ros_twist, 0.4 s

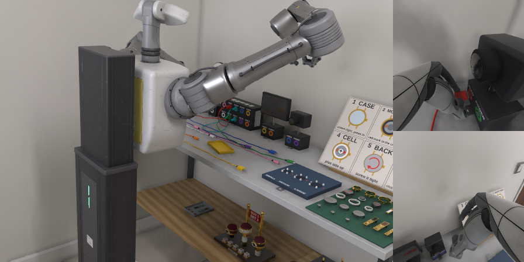R 644 -176 396, 41 41 -81, 71 -70 0, 22, tips 15 24 122, 17 77 124, 7 47 80, -11 44 71. L 727 677 27, 56 2 -83, 4 -100 0, 6, tips 17 -35 122, 18 -65 123, 7 -49 67, -11 -46 60. Base. Camera -720 -1198 655, 60 73 -32, 78 -62 6

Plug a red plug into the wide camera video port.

right_twist: {linear: {x: -0.001, y: -0.001, z: 0.000}, angular: {x: 0.00, y: 0.00, z: 0.00}}
right_gripper: {position: 0.022}
right_thumb: {thumb_x: 0.000, thumb_y: 0.000, thumb_z: 0.000}
right_index: {index_x: 0.000, index_y: 0.000, index_z: 0.000}
right_middle: {middle_x: 0.000, middle_y: 0.000, middle_z: 0.000}
right_ring: {ring_x: 0.000, ring_y: 0.000, ring_z: 0.000}
left_twist: {linear: {x: 0.013, y: -0.009, z: 0.001}, angular: {x: 0.00, y: 0.00, z: 0.00}}
left_gripper: {position: 0.000}
left_thumb: {thumb_x: 0.002, thumb_y: -0.017, thumb_z: -0.013}
left_index: {index_x: 0.003, index_y: 0.014, index_z: -0.014}
left_middle: {middle_x: 0.000, middle_y: 0.000, middle_z: 0.000}
left_ring: {ring_x: 0.000, ring_y: 0.000, ring_z: 0.000}
cmd_vel: {linear: {x: 0.000, y: 0.000}, angular: {z: 0.000}}
